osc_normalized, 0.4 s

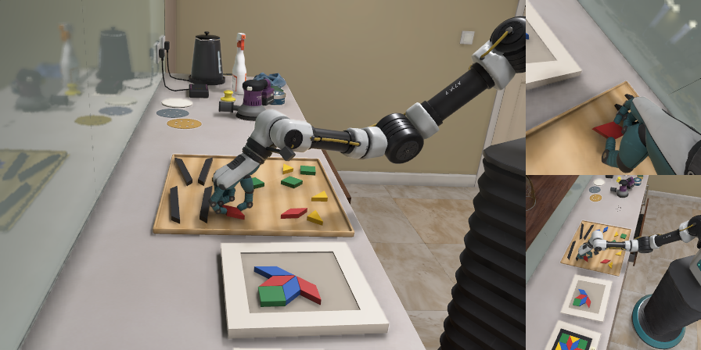R 589 -447 14, 0 0 -100, 99 -12 0, 14, tips 17 26 107, 18 67 108, 6 44 66, -10 40 58, -21 40 53. Base. Camera 1147 436 548, -54 -75 -38, -82 57 6

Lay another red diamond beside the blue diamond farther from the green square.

[0.045, 0.311, 0.199, 0.012, -0.008, -0.116, 1.00, 0.000, 0.000, 0.000, 0.002, -0.007, -0.002, 0.000, 0.007, -0.020, -0.001, 0.010, -0.007, -0.005, 0.013, -0.016, 0.000, 0.000, 0.000]
